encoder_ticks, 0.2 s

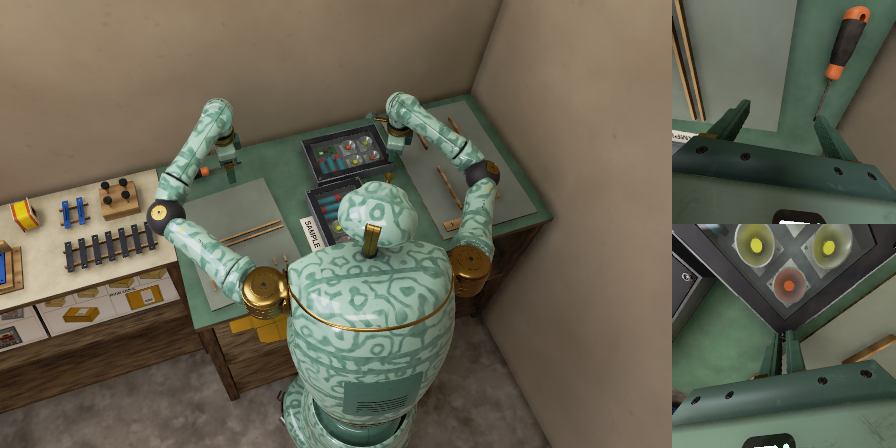R joints 106 30 -68 85 138 -140 -146, 619 -175 866, 0 0 -100, 96 -30 0, 8. L joints 115 50 -74 87 146 -141 14, 600 321 908, 0 0 -100, 98 21 0, 90. Torso joints 123. Base. Camera -387 210 2138, 52 -12 -85, -14 -99 5
3252,2390,1275,3010,3616,451,388,8,3354,2618,1205,3040,3714,445,2213,90,123,0,0,2048

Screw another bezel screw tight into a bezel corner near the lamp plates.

3248,2388,1277,3008,3611,452,385,0,3355,2618,1205,3040,3714,445,2213,90,123,0,0,2048
